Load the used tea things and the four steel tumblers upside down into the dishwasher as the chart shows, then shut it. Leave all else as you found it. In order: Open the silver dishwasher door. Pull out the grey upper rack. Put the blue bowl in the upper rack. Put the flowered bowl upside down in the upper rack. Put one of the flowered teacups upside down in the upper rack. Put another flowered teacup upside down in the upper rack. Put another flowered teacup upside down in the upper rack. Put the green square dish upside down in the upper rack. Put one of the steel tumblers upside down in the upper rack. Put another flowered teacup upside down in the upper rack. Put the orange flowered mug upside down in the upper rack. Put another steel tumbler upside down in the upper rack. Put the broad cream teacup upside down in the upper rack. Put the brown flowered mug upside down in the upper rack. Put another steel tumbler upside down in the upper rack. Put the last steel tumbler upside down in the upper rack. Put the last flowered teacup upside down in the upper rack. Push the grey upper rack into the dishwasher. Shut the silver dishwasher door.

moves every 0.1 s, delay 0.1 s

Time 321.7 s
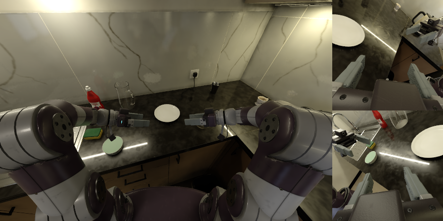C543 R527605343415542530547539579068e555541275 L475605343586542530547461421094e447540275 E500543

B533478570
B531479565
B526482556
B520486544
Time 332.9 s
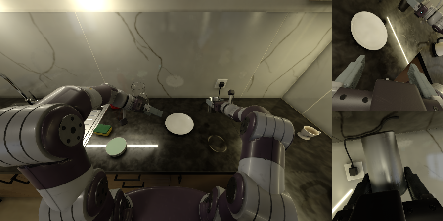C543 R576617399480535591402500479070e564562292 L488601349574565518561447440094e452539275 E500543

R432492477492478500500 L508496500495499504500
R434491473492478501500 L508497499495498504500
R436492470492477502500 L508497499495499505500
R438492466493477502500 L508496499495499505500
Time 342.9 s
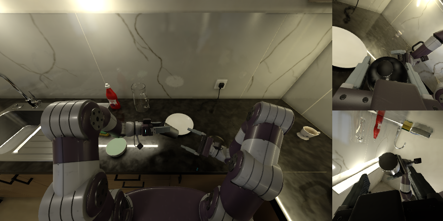C543 R524627332409492542460551423084e577564305 L503617341596519523529447420072e450549291 E500543

R499499500 L499499499
R499499500
hold
hold
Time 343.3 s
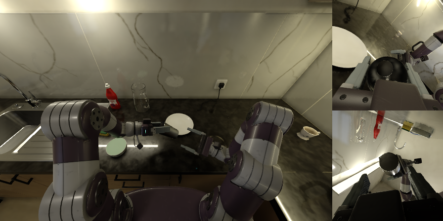C543 R524627332409492542460551424084e577564305 L502617341596519523529447420072e450549291 E500543

R485500504501500500500e485501502 Le501504495
R471501509
R466500511501499500500
R471498511
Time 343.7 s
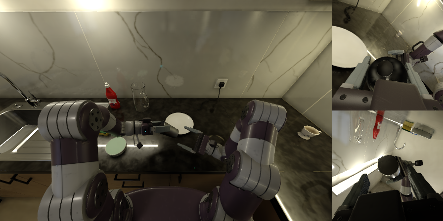C543 R518626334409492541461551424084e570562307 L502615341595519523530447420072e450548289 E500543

R477498510 L500500499
R482498507
R490498503
hold
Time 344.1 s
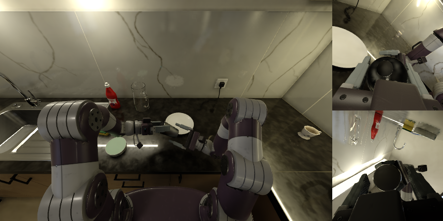C543 R508625339409492540461552424084e561562310 L503616341596519523529447420072e450548289 E500543

hold
R500499499500500500460
R500499499500500499460
R500499499501500499460
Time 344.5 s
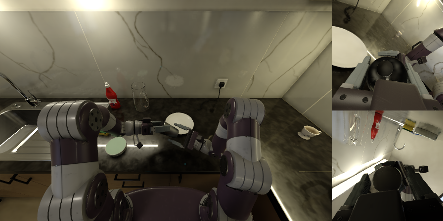C543 R507625339409492541461552424063e560562311 L502615341596519523529447420072e450548289 E500543

R500500499501500500490
R500499499500500500490
R500499499500500500490
hold
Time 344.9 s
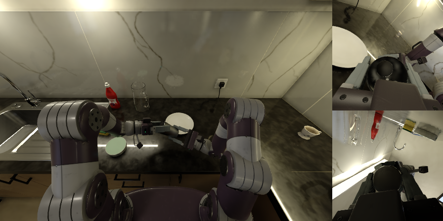C543 R507625339409492541461552424056e560562310 L503616341596519523529447420072e450548289 E500543

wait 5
R500500498
hold
hold
R501499498500500500500
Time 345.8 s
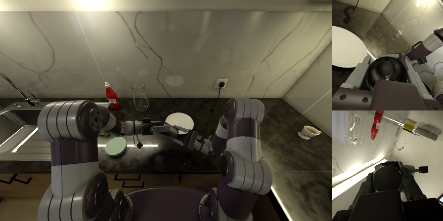C543 R507625339409492541461552424056e560562311 L503616341596519523529447420072e450548289 E500543

hold
B499500499
R500500499 B495503492
B486510478
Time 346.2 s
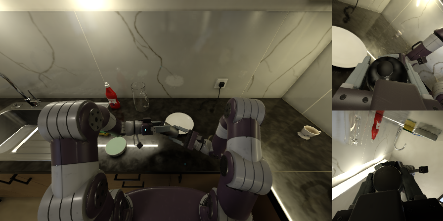C543 R507625339409492541461552424056e560562310 L503616341596518523529447420072e450548289 E500543

B476517462
B467523448
B461528438
B456533430
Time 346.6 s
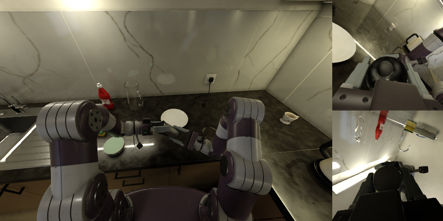C543 R507625338409491541461552424056e559562313 L502616341596519523529447420072e450548289 E500543

B455534427
B456533428
B459531433
B464527442
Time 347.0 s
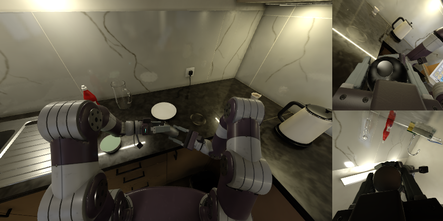C543 R507625339409492541461552424056e560562315 L503615342596519523529447420072e451548291 E500543

B471521453
B480513468
B490506484
B498501492
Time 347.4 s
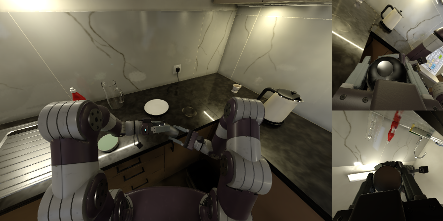C543 R508625339409492541461553425056e561562312 L503615342596518523529447420072e451548291 E500543

B503497488
B504495477
B505493465
B507491455
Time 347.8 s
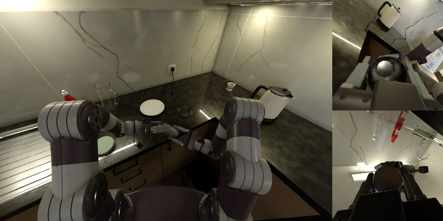C543 R507625339409492541461552424056e560562310 L503616341596518523529447420072e451548289 E500543

B509488445
B509487437
B510486430
B511484425
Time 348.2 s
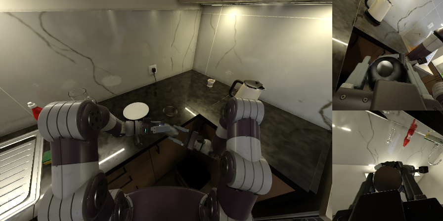C543 R507625339409492541461552424056e558562311 L503616341596519523529447420072e449548287 E500543

B511483421
B511483419
R501499498 B512483418
B512483419
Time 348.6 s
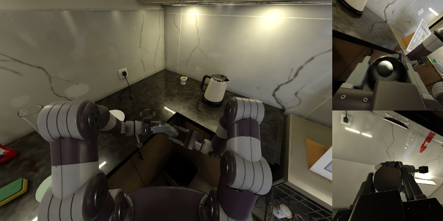C543 R507625339409492541461552424056e557562312 L503616341596519523529447420072e448548287 E500543

B511484422
B510485426
B509486433
B509487439
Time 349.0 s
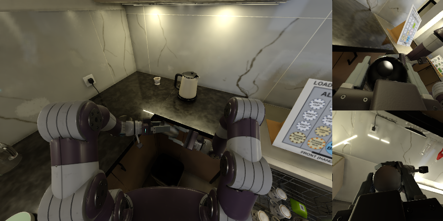C543 R507625339409492541461552424056e557562311 L503616341596518523529447420072e448548287 E500543

B508490448
B506492457
B504493468
B503495479
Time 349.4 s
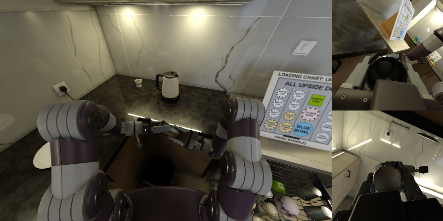C543 R507625339409492541461552424056e559562310 L503616341596519523529447420072e449548288 E500543

B502498490
hold
hold
hold
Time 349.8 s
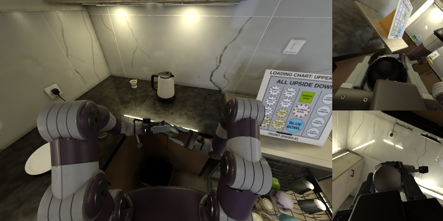C543 R507625339409492541461552424056e560562310 L503616341596519523529447420072e450548289 E500543

hold
hold
R500499499 L500499499500500500523
hold
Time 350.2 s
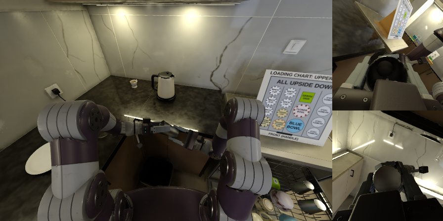C543 R507625339409492541461552424056e560562310 L503616341596518523529447420072e450548289 E500543

hold
hold
R508501499501501499500 L496499498
R526507497503502495500 L485497495
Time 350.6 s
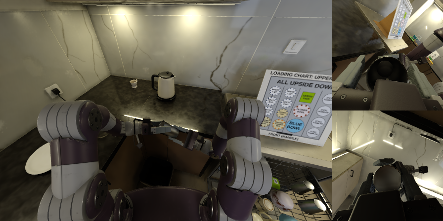C543 R508625339409492541461553424056e560562310 L502615341596518523529447420094e450548289 E500543

R544514497505504489500 L474494493
R554521501508507482500 L467492491
R558526504509509476500 L466492490
R561527499508509473500 L473494492
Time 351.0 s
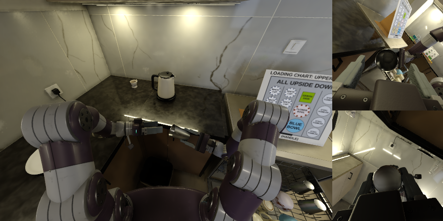C543 R523631339411502546465563431056e573562306 L493614339595519523530447420094e446547287 E500543

R564526492507509473500 L483496495
R564524486505508475500 L492498497
R564522481503508477500
R564520477501507478500
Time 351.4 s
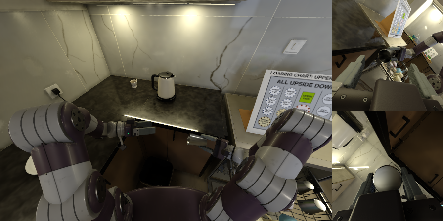C543 R550642336424527559484580442056e586559293 L485612337596519523529447420094e443547285 E500543

R563519474500507478500
R562519472499507479500
R562518470499506481500
R561517468498506482500
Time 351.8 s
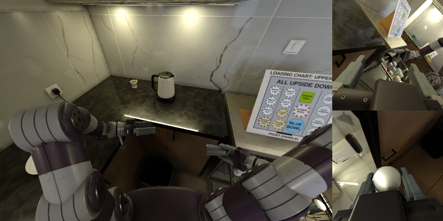C543 R580651324444549567505583444056e593558278 L485612337596519523529447420094e443547285 E500543

R562517467497506482500
R561517466496506482500
R561517465496506483500
R561516465496506483500
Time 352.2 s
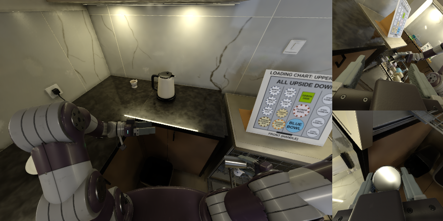C543 R603658312460561569518578441056e599559267 L485612337596519523529447420094e443547285 E500543

R560516465495506483500
R561516465494506484500
R561516465494506484500
R561517465493506484500
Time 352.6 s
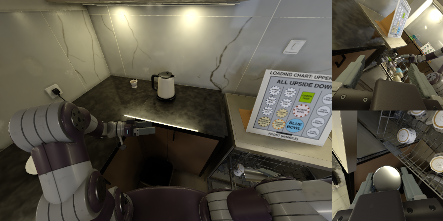C543 R631666296483573566531568433056e605564258 L485612337596519523529447420094e443547285 E500543

R562517464493506484500
R562517465492506484500
R562518465491506484500
R561519466491507485500
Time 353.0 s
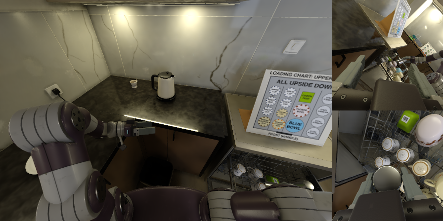C543 R654672283502580560539555426056e611571252 L484612337596519523529447420094e443547285 E500543

R562519466491507485500
R561520467490507484500
R562521467488507484500
R561522468487507484500
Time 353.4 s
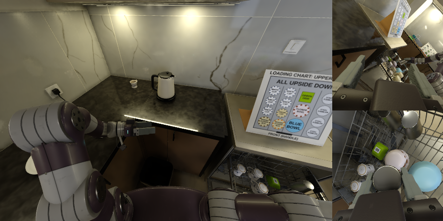C543 R682682268526584547541534415056e618583247 L484612337596519523529447420094e443547285 E500543

R559522468487507484500
R554522470487507485500
R547524473488506487500
R532529481491505490500
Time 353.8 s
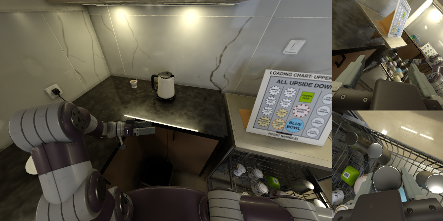C543 R704691256544584530539512409056e624600246 L484612337596519523529447420094e442547285 E500543

R519533488494503494500
R509534495497502497500
R503528499499501498500
R500515500
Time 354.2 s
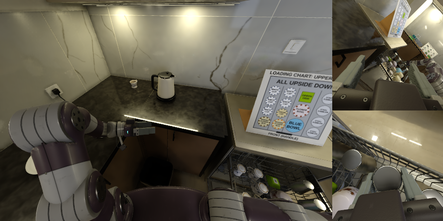C543 R713707250553583520535501406056e626618246 L484612337596519523529447420094e442547285 E500543

hold
hold
R498499501
hold
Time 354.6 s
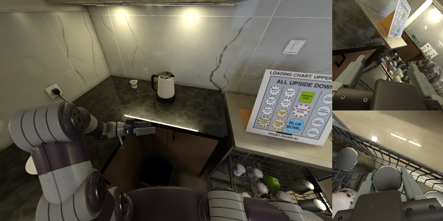C543 R714709250554582520535500406056e626622246 L484612337596519523529447420094e442547285 E500543

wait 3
R499498501 L499500501
L499500502
hold
hold
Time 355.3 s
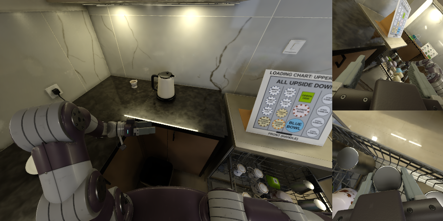C543 R713709250554582520535500406056e626621246 L484612337596519523529447420094e442547286 E500543

hold
R499499499
R499501498
R500503498
R500504498
